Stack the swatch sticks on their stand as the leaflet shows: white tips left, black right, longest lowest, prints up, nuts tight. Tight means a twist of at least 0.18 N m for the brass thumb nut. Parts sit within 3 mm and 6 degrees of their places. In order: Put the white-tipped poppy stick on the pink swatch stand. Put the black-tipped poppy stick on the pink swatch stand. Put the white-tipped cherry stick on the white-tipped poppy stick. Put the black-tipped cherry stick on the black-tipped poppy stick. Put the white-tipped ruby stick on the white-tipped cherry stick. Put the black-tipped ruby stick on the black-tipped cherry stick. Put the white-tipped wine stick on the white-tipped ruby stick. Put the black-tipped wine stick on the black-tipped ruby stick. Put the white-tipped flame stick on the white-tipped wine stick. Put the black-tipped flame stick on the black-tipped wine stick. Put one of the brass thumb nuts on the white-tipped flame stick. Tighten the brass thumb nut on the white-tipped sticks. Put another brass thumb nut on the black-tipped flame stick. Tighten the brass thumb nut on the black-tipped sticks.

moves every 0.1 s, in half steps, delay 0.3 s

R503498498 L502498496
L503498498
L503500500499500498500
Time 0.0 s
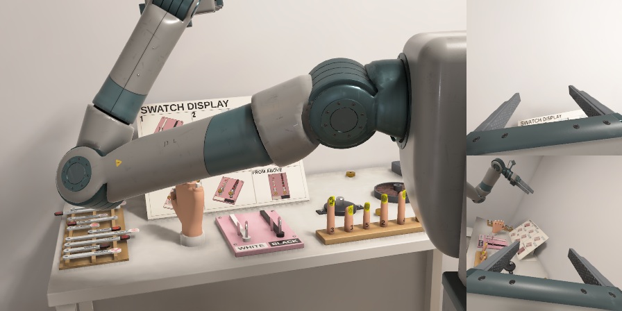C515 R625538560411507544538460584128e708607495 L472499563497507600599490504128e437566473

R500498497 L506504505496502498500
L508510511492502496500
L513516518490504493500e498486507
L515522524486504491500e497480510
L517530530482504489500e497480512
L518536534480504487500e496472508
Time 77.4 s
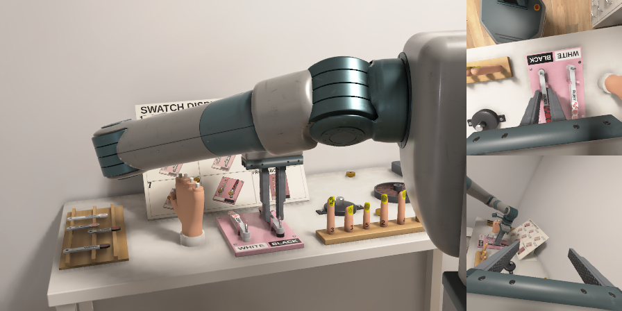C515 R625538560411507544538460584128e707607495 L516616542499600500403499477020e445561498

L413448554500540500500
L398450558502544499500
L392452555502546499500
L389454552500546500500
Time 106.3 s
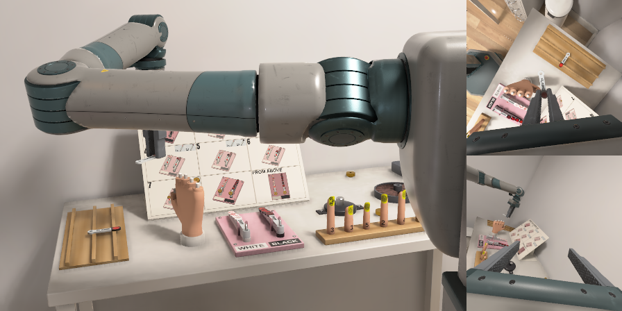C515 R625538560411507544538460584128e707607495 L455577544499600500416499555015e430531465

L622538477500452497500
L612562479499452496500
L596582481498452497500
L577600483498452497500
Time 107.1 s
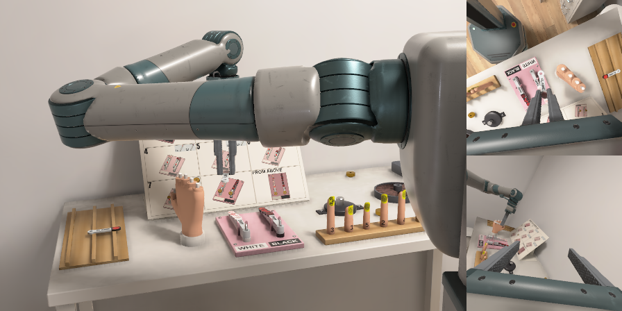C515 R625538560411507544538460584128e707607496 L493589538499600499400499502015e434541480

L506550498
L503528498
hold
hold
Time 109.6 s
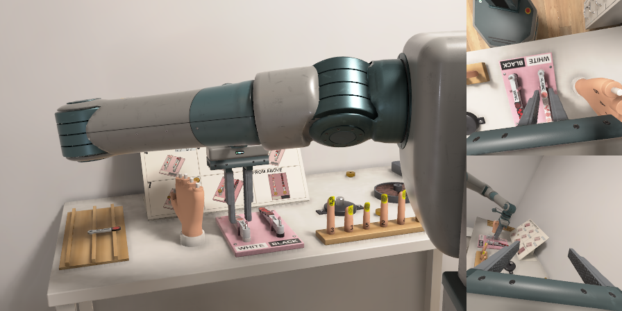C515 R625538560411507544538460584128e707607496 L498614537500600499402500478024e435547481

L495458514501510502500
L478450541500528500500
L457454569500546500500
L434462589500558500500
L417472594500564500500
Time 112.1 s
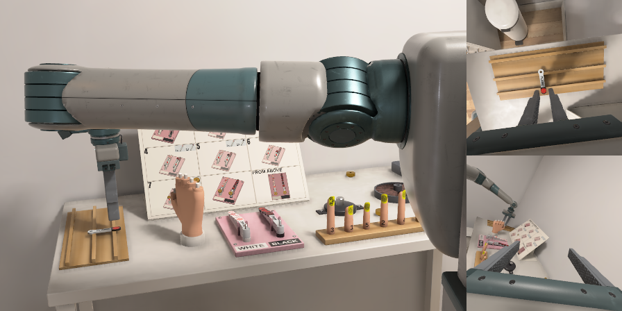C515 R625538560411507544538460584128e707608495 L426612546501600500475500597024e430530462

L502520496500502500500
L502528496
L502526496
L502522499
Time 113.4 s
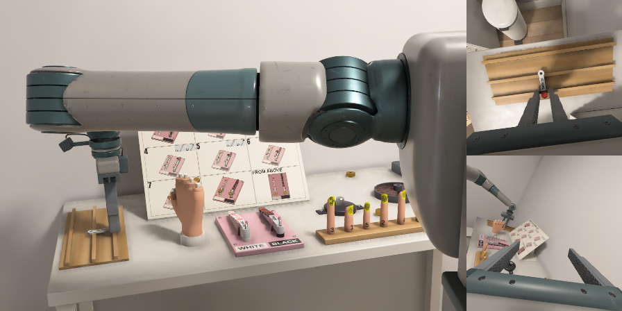C515 R625538560411507544538460584128e707608495 L426619545501600499476501597024e430531463

L502494499
L502486499
L502474499
L502460499
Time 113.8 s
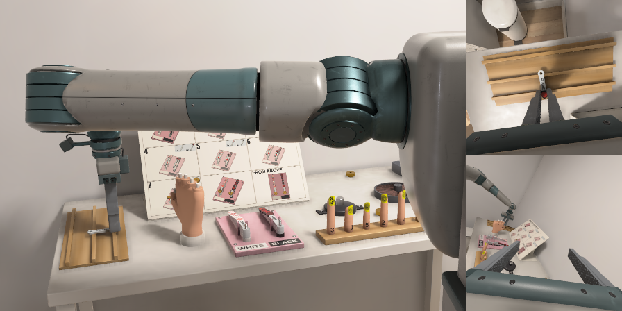C515 R625538560411507544538460584128e707608495 L426619545500600500476500597015e430531462

L500454497
L500458497
L500468497
hold
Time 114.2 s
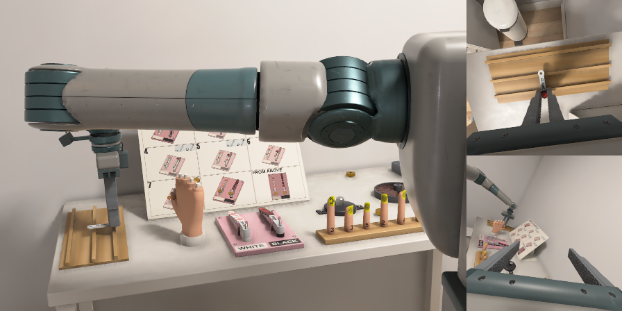C515 R625538560411507544538460584128e707608495 L426615545500600500476500597015e430530462

hold
hold
hold
L504474499500492500500
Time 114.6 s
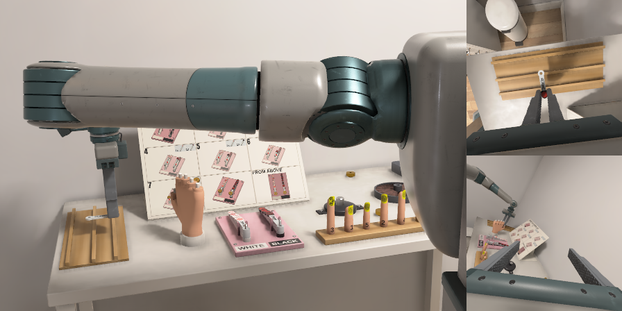C515 R625538560411507544538460584128e707608495 L425611545500600500476500597015e430529461

L509450498500482500500
L518416497500472500500
L532396496500464500500
L549384496500458500500
L568386494499454498500
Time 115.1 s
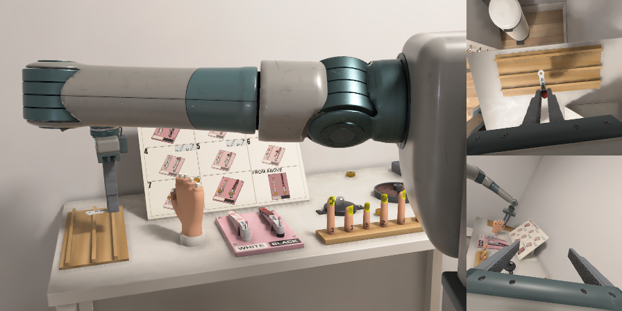C515 R625538560411507544538460584128e707608495 L426606545500600500471500596015e430528461

L587394493499452498500
L601408492499452498500
L613424491500452500500
L623438491500452500500
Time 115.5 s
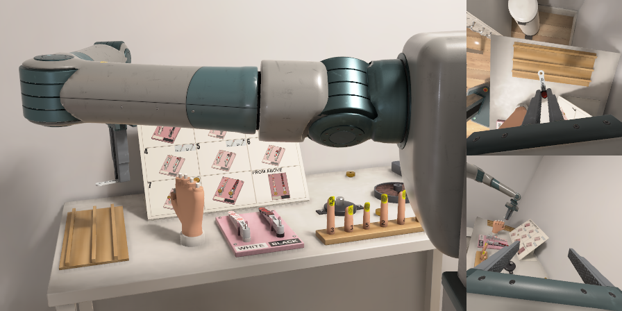C515 R625538560411507544538460584128e707608495 L435588545500600500448500586015e430527459

L630454491499452498500
L634470490499452498500e511542569
L637486490499452498500e515542574
L640498491499452498500e520540580
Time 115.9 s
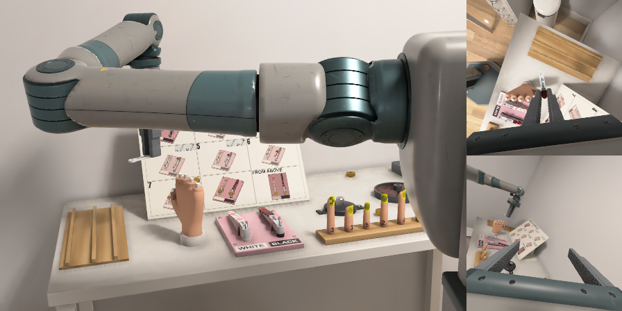C515 R625538560411507544538460584128e707608495 L453575544499600501426499568015e430529464

L640510491499452498500e525544584
L637522490499454498500e531542589
L636536492499454498500e530536585
L630550491499454498500e535524581
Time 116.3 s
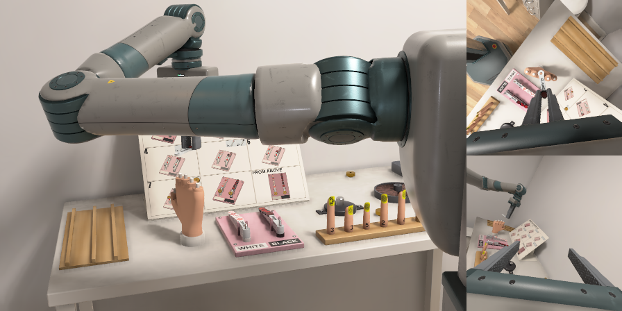C515 R625538560411507544538460584128e707607495 L476573543499600501410499545015e432536475

L623564491500452497500e532522571
L613576491500452497500
L597594490500452497500
L580604493500454497500
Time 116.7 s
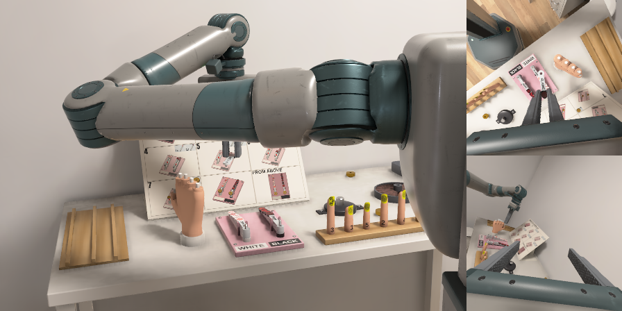C515 R625538560411507544538460584128e707608496 L497580543499600500402499519015e437542489

L556604496499458498500
L536594495500464500500
L519572496502476499500
L510550497
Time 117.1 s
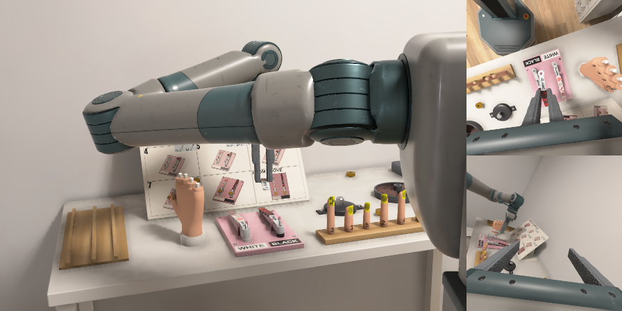C515 R625538560411507544538460584128e707608496 L513595542499600500400499491015e443548499

L505528496
L503512498500498500500
hold
hold
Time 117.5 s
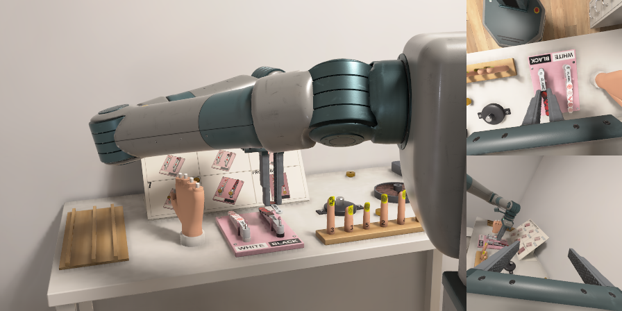C515 R625538560411507544538460584128e707608496 L516608542500600500402500478015e444554500

hold
L500502497
L499506496
L499512496
L500514497
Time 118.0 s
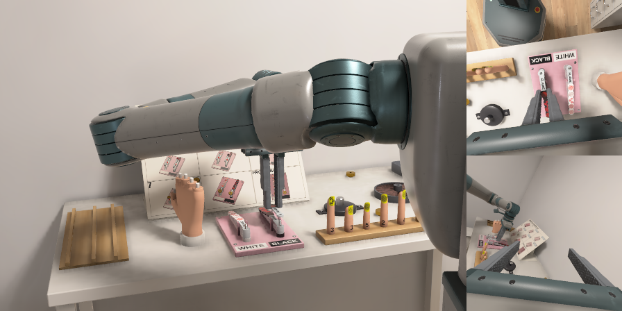C515 R625538560411507544538460584128e707608496 L516609542500600500403500477015e444555500

L500518497
L500520497
L502518499
L502512499
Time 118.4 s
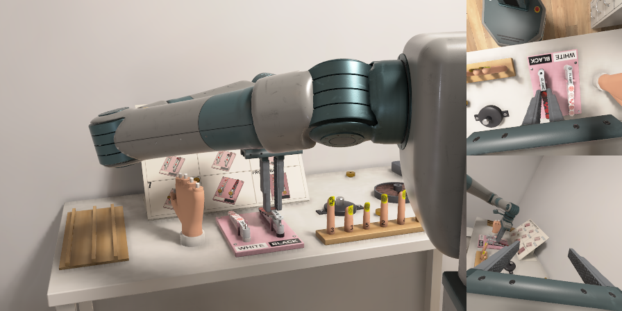C515 R625538560411507544538460584128e707608496 L516611541499600500403499477015e444555499

hold
hold
hold
hold
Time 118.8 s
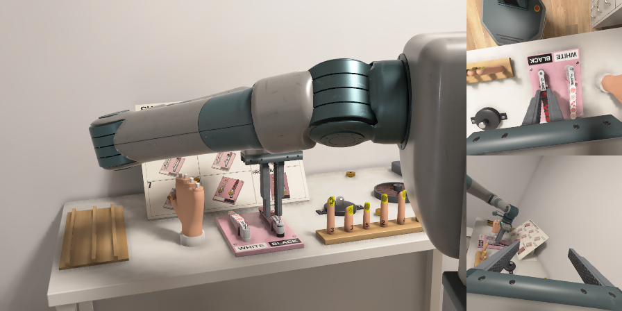C515 R625538560411507544538460584128e707608496 L516614541500600500403499477015e444556499

L500500497500500500511
hold
hold
hold
L502494499
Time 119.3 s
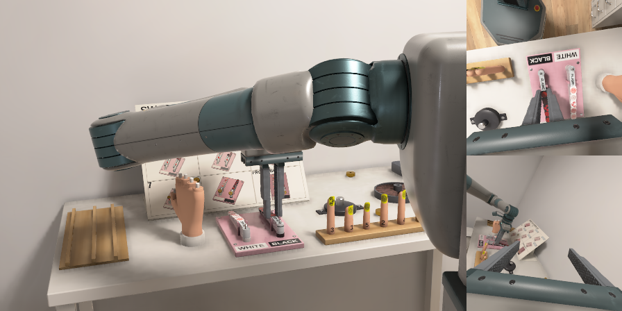C515 R625538560411507544538460584128e707608496 L516614541500600500403500477022e444556499

L502486499
L502478499
L502470499
L500470497
L502478499
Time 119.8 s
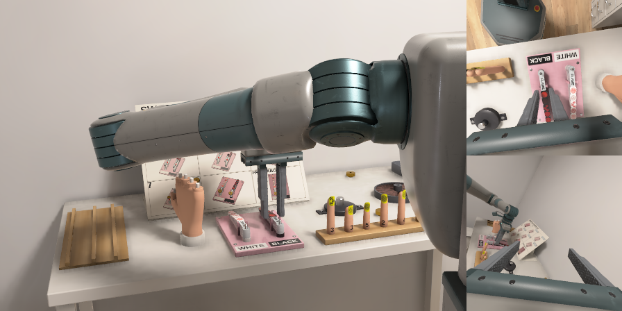C515 R625538560411507544538460584128e707608496 L516614541500600500403500477026e444556499

hold
hold
hold
hold
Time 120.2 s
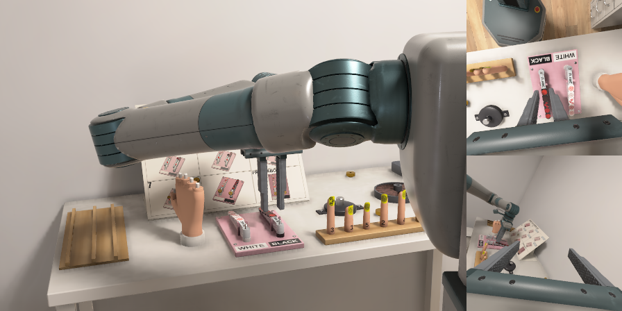C515 R625538560411507544538460584128e707608496 L516610541500600500403500477026e444555499

R500494497e500494497 L500492497e500494500
R502484499e500484497 L500484497e500484500
R502472499e500472497 L500470497e500472500
R502458496e499460498 L500460497e501460502
R502448496e500450500 L502446499e501450502
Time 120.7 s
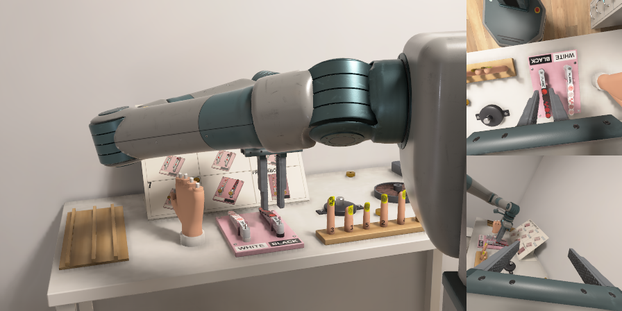C515 R625538560411507544538460584128e707607496 L516609541500600500403500477026e444555499

R502436496e501440504 L502436499e502444503
R500430497e502434509 L502428499e501440504
R500434497e500438507 L502434499e502442503
R502438499e500442503 L502438499e502446503
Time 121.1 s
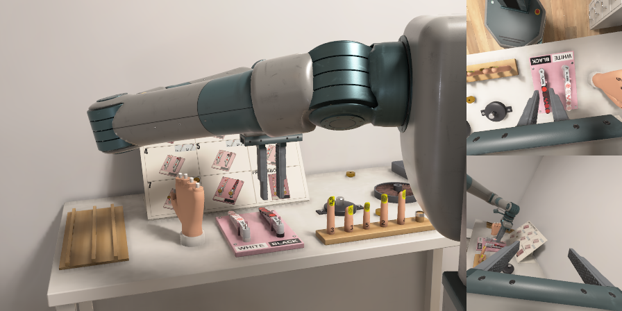C515 R625531560411507544538460584128e708601495 L516602541500600500403500477026e444548499

R502440499e500442503 L500440497e501446502
R503442498e500446500 L500442497e501446502
R502442496e498446501 L500444497e501446502
R502442496e498446501 L502444499e502446503
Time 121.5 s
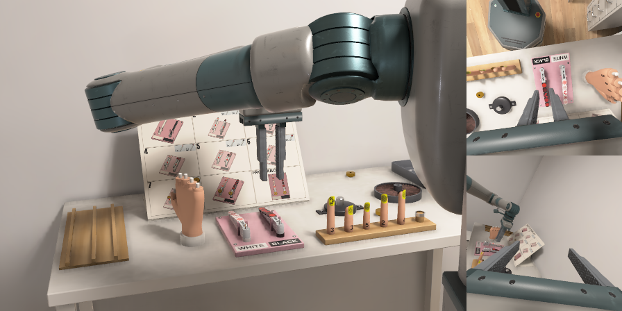C515 R625520560411507544538460584128e708591496 L516591542500600500403500477026e444538500

R500444497e499448498 L502444499e502448503
R500446497e499446498 L502444499e501448502
R500446497e499448498 L500444497e501448502
R502444496e498446501 L500444497e501446502
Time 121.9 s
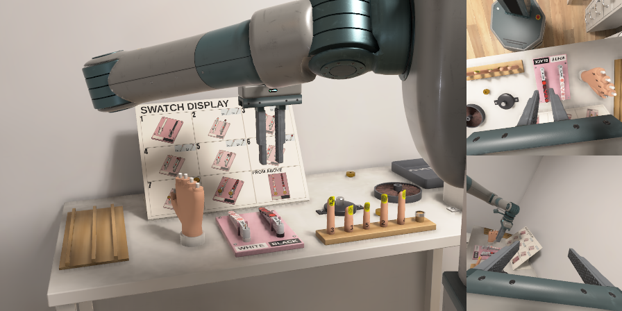C515 R625510560411507544538460584128e708581497 L516582541500600500403499477026e444529500

R502444496e498446501 L500444497e501448502
R502442499e498446501 L503442498e502448503
R502442499e498446501 L503442498e502446503
R502442499e498446501 L502442499e502446503
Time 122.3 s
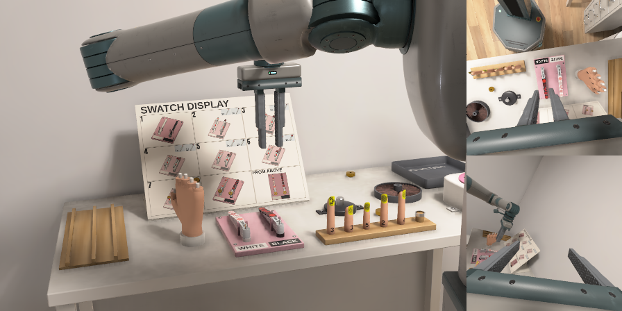C515 R625501560411507544538460584128e708572496 L516572541500600500403500477026e444520499

R502446496e499448498 L500444497e501448502
R502446496e499448498 L500446497e501448502
R502450496e498452494 L500450497e501450502
R500458497e497458492 L502460499e501454502
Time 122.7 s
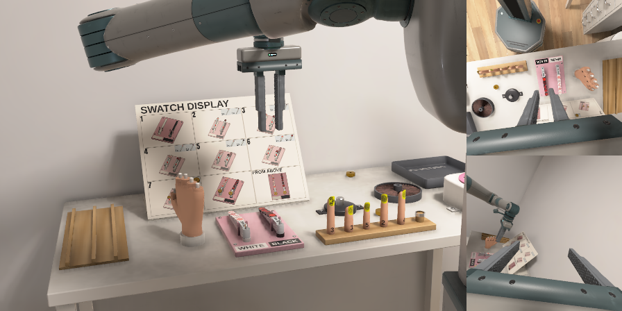C515 R625492560411507544538460584128e708563497 L516563542500600500403500477026e444511500

R500472497e497470492 L502472499e501468502
hold
L502492496
hold
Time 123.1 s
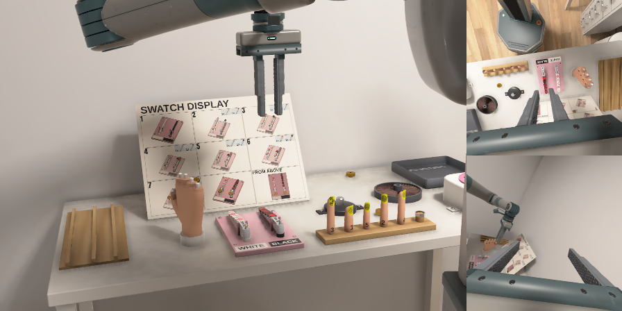C515 R625484560411507544538460584128e708554496 L516555542500600500403500477026e444502499

hold
hold
R502496496 L517482502501498502516
L538468507500496500500
L573462518500492500500
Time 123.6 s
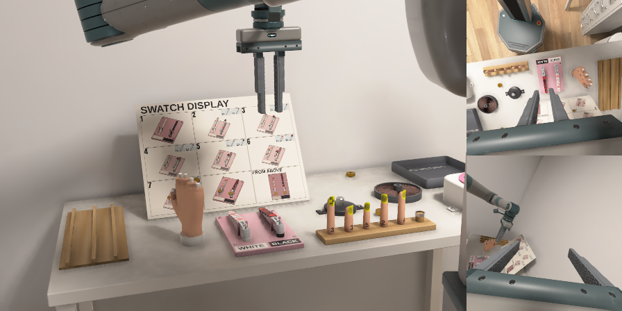C515 R625484560411507544538460584128e708553495 L516554541500600500403500477026e444500499

L603468525500490500500e575502604
L627482530500488500500e594488620
L635494532500488500500e600476618
L637510533500486500500e609482611
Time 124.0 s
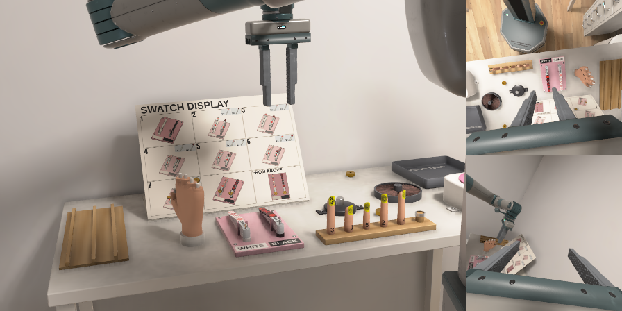C515 R625483560411507544538460584128e708552495 L523550544500600500403500474042e448501505

L635526532502486499500e611502597
L630544531502486499500
L623560528502488499500
L613578528502488499500
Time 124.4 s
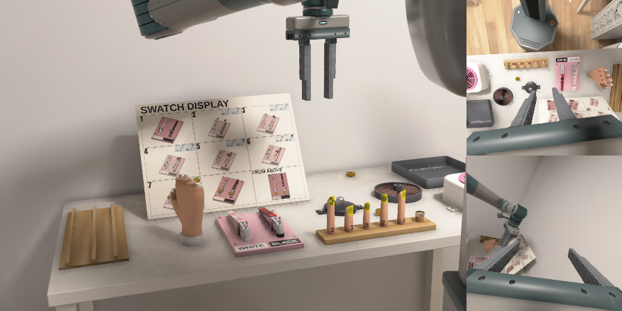C515 R626483560411507544538460584128e708552495 L546550550499600499406499467042e464499525

L603592525502488499500
L587608520502486499500
L575618517502486499500
L560628513502486499500
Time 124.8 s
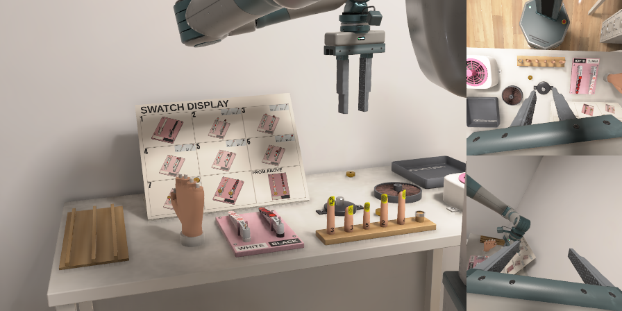C515 R626483560411507544538460584128e708552495 L566561556499600499408499460042e482504538

L544634509502488499500e547572490
L532638506503488498500e533572481
L522638506503488498500e529580471
L514628502503488498500e523578468
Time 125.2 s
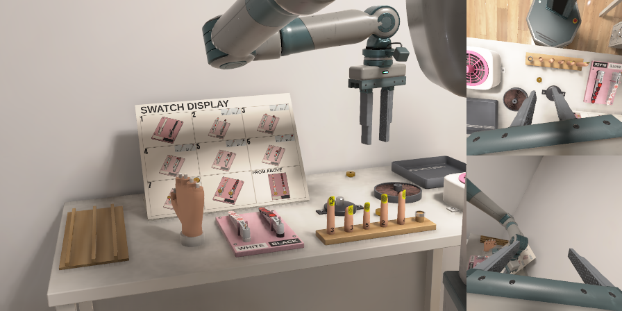C515 R626483560411507544538460584128e708552495 L579581559499600499412498453042e496516541

L506610501502490499500e517566470
L502582499
L499556498502496499500
L499530498
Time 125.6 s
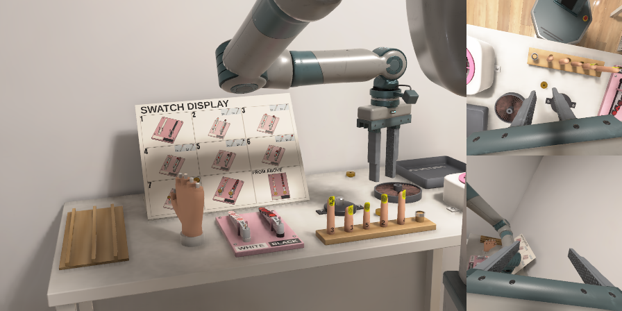C515 R626483560411507544538460584128e708552495 L583603560499600500415499447042e502528537

hold
hold
hold
hold
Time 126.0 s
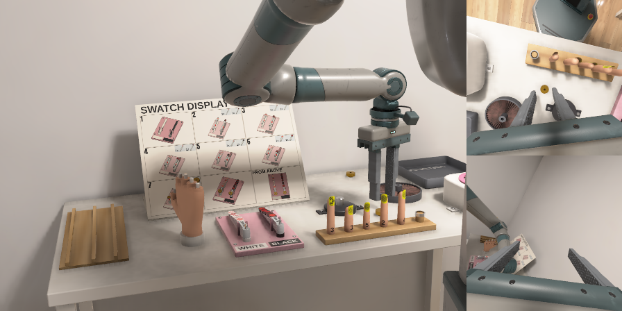C515 R626483560411507544538460584128e708552495 L583613560499600500417499445042e503535534

hold
hold
L498498497
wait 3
L497510500
L497520500
L499526498
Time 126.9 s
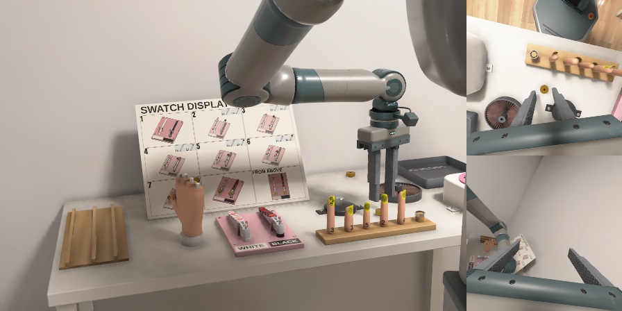C515 R626483560411507544538460584128e708552495 L583613560500600500417500445042e503535534

L499526498
L499530498
L500532500
L500528500
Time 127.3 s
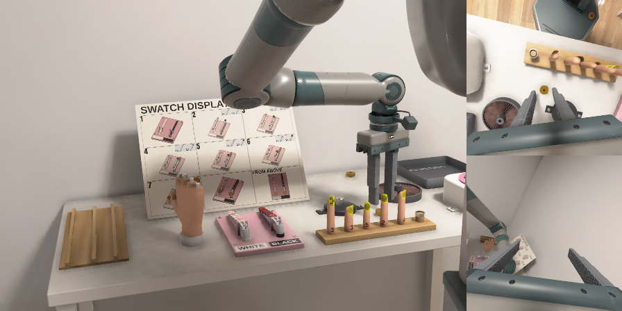C515 R626483560411507544538460584128e708552495 L582615560500600500417500445042e503536533

L499520498
L499512498
hold
L499502498
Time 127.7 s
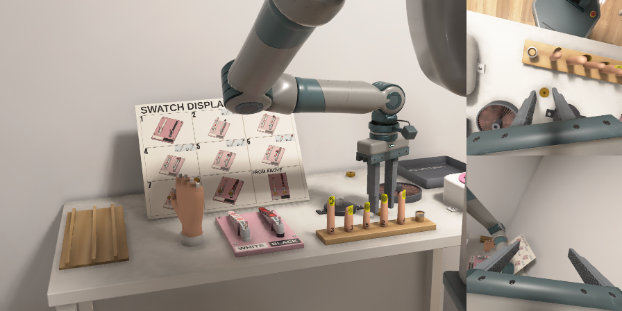C515 R626483560411507544538460584128e708552495 L583621561500600500417500445042e504538532

hold
L499498498500500500460
L499498498500500500460
L499498498500500500475
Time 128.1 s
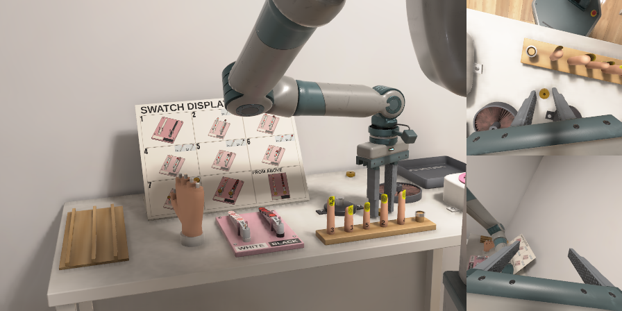C515 R626483560411507544538460584128e708552495 L583623561500600500417500445042e504539532

hold
L499492498
L499484498
L499470498
L500456497
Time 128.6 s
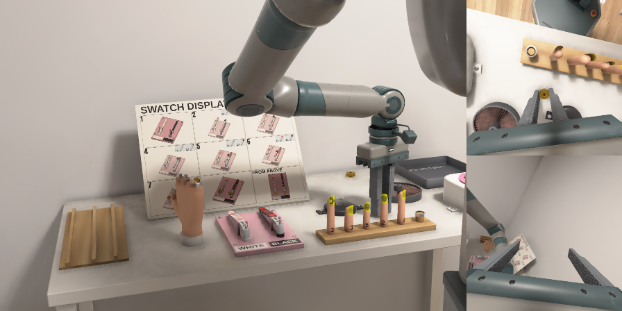C515 R626483560411507544538460584128e708552495 L582623560499600500417500445024e504539532

L500450497
L499454498e496476515
L499466498
hold
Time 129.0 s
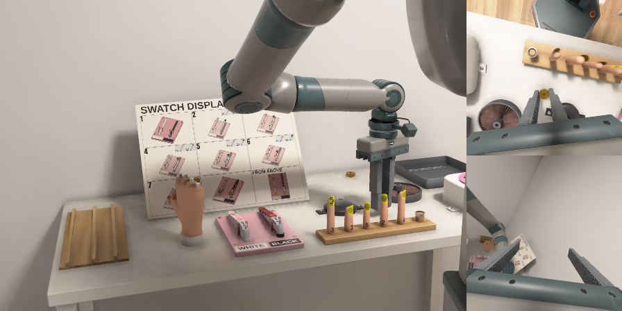C515 R626483560411507544538460584128e708552495 L582618560500600500417500445024e503538532

hold
hold
hold
L486480501500494500500
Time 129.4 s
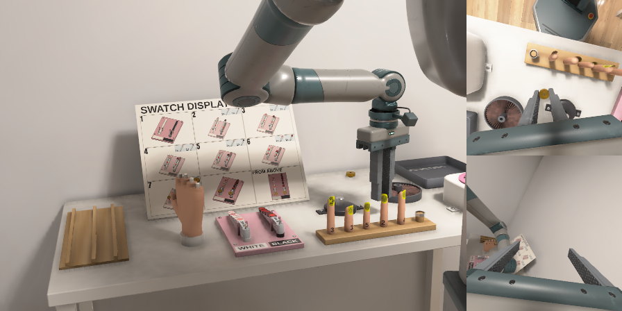C515 R626483560411507544538460584128e708552495 L582613560500600500417500445024e502535534

L467464502500486500500
L432454503500476500500
L403454500500470500500
L378460490500464500500
L368466483500462500500e386470450
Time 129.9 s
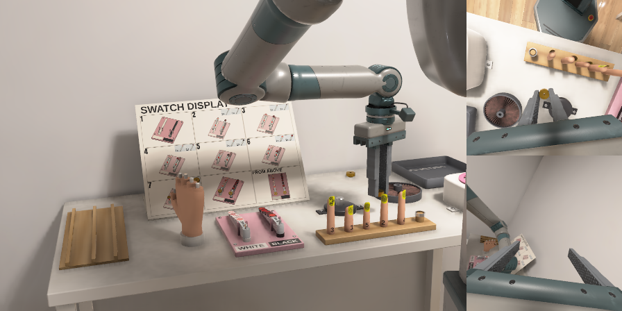C515 R626483560410507544538460584128e708552495 L579609561500600500419500441024e500534534

L364474474500462500500e384466441
L365480466500462500500e387466435
L367486459500460500500e391466427
L370488452500460500500e393464420
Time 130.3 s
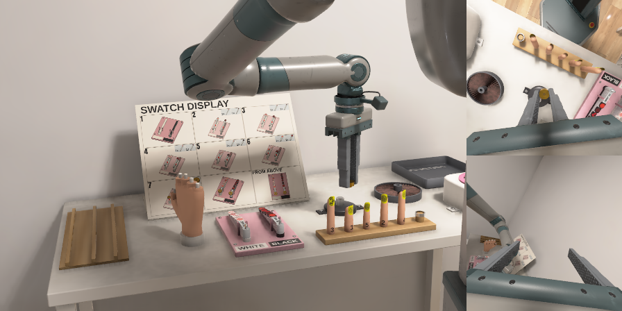C515 R626483560410507544538460584128e708552495 L557603559500600500435500424024e479528525

L371494444498460501500e396460413
L374496437500462500500
L378500429500462500500
L383504423500462500500
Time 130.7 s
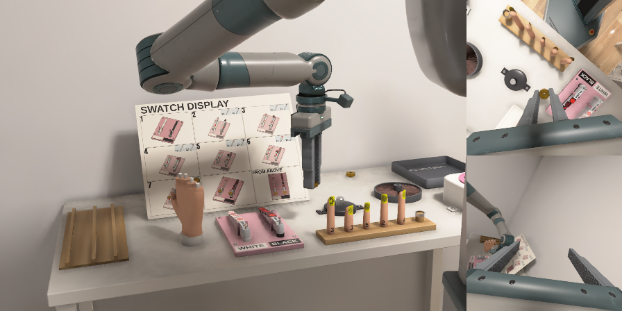C515 R626483560410507544538460584128e708552495 L537601552500600501452501412024e465524515

L388510416498460501500
L396516413498462501500
L412522418498466501500
L431526427500472500500
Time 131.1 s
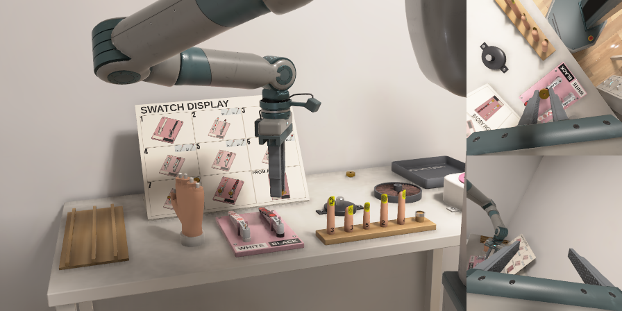C515 R625483560410507544538460584128e708552495 L517601540500600501473501404024e448516498

L455528446501480502500
L474526465
L489516481
hold
